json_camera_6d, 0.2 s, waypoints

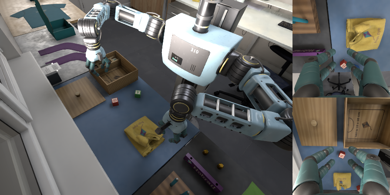R -238 -140 774, -4 63 78, 75 -50 44, 34, tips 18 -25 131, 19 25 131, -19 25 131, -19 -24 131. L 98 143 609, -4 63 78, -61 -63 48, 26, tips 19 21 131, 19 -21 131, -19 -21 131, -19 21 131. Base. Camera 716, 4 -63 -78
{"right": {"position": [-0.238, -0.140, 0.774], "rotation": [-0.663, -0.600, 0.448, 0.747, -0.497, 0.441], "gripper": 0.034, "thumb": [0.018, -0.025, 0.131], "index": [0.019, 0.025, 0.131], "middle": [-0.019, 0.025, 0.131], "ring": [-0.019, -0.024, 0.131]}, "left": {"position": [0.098, 0.143, 0.609], "rotation": [-0.789, 0.455, -0.413, -0.613, -0.631, 0.476], "gripper": 0.026, "thumb": [0.019, 0.021, 0.131], "index": [0.019, -0.021, 0.131], "middle": [-0.019, -0.021, 0.131], "ring": [-0.019, 0.021, 0.131]}, "base": [0.000, 0.000, 0.000]}

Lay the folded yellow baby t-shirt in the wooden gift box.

{"right": {"position": [-0.227, -0.129, 0.768], "rotation": [-0.726, -0.554, 0.408, 0.687, -0.548, 0.478], "gripper": 0.038, "thumb": [0.018, -0.027, 0.131], "index": [0.019, 0.028, 0.131], "middle": [-0.019, 0.028, 0.131], "ring": [-0.019, -0.027, 0.131]}, "left": {"position": [0.098, 0.143, 0.609], "rotation": [-0.789, 0.455, -0.413, -0.612, -0.631, 0.476], "gripper": 0.026, "thumb": [0.019, 0.020, 0.131], "index": [0.019, -0.021, 0.132], "middle": [-0.019, -0.021, 0.132], "ring": [-0.019, 0.021, 0.131]}, "base": [0.000, 0.000, 0.000]}
